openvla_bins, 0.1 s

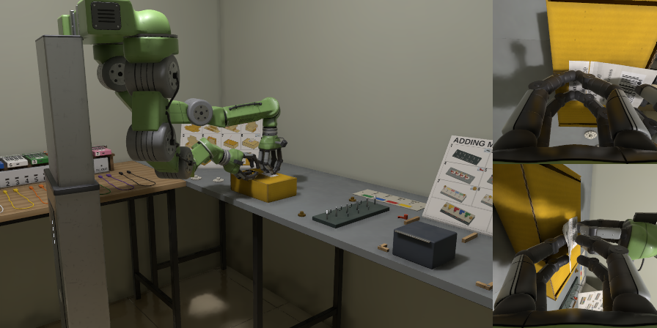R 30 18 1763, 72 27 64, 31 -95 4, 12, tips 18 -19 145, 18 9 143, -18 10 143, -18 -17 145. L 98 28 1819, 2 98 22, -78 15 -61, 0, tips 18 5 145, 18 -4 145, -18 -5 145, -18 5 145. Base. Camera 510, -1 -98 -22

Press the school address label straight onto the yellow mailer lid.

128 128 128 128 128 128 23 128 128 128 128 128 128 128 128 128 128 129 127 128 128 128 128 128 128 0 128 128 128 128 128 128 128 128 128 128 128 128 128 128 128
